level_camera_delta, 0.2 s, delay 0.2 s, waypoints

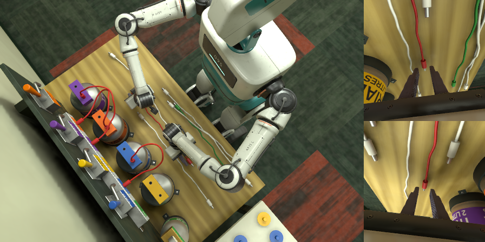R -241 1306 457, -34 84 42, -78 0 -63, 32. L 34 1306 121, 28 90 -34, 77 0 63, 32. Base. Camera 1354, 0 97 23, 100 0 0

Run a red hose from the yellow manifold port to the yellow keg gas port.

R500522499499500499500 L500522500500500500500 B500500500
